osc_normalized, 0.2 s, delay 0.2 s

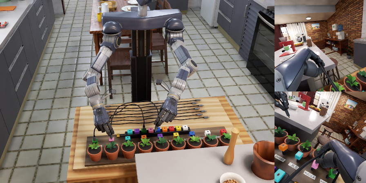R 742 -243 146, 17 31 -94, 98 5 20, 0, tips 16 39 124, 24 50 124, 7 55 126, -10 41 58, -22 41 52. L 810 -16 246, 36 -57 -74, -89 3 -46, 0, tips 15 -37 124, 23 -49 125, 7 -53 126, -10 -42 57, -22 -41 52. Base. Camera 1816 -194 1125, -82 7 -56, 9 100 -2

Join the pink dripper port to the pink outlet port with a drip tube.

[-0.016, 0.008, -0.014, -0.212, -0.047, 0.002, 1.00, 0.000, 0.000, 0.000, 0.000, 0.000, 0.000, 0.000, 0.000, 0.000, 0.000, 0.000, 0.000, 0.000, 0.000, 0.000, 0.000, 0.000, 0.000, 0.000, 0.000, 0.000, 1.00, 0.000, 0.000, 0.000, 0.000, 0.000, 0.000, 0.000, 0.000, 0.000, 0.000, 0.000, 0.000, 0.000, 0.000, 0.000, 0.000, 0.000, 0.000]
